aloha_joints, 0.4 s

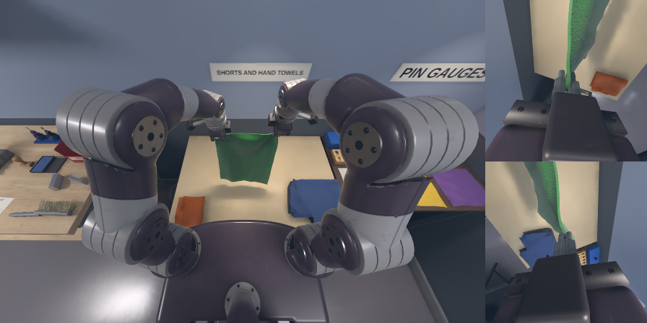R joints -10 -1 18 103 -5 42 -75, 455 -131 1236, 31 -1 -95, 95 -2 31, 2. L joints -17 5 18 103 -8 36 -69, 462 86 1200, 32 -1 -95, -95 2 -32, 7. Torso joints 831. Base. Head 0 56. Camera 13 0 1695, 56 0 -83, 0 -100 0
[-0.294, 0.081, 0.322, 1.806, -0.139, 0.624, -1.198, 0.08, -0.179, -0.016, 0.317, 1.795, -0.092, 0.734, -1.315, 0.02, 0.831, 0.000, 0.000, 0.000, 0.002, 0.979]

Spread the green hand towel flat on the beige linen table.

[-0.288, 0.090, 0.335, 1.794, -0.186, 0.559, -1.156, 0.06, -0.176, 0.005, 0.326, 1.775, -0.109, 0.666, -1.312, 0.00, 0.831, 0.000, 0.000, 0.000, 0.001, 0.978]
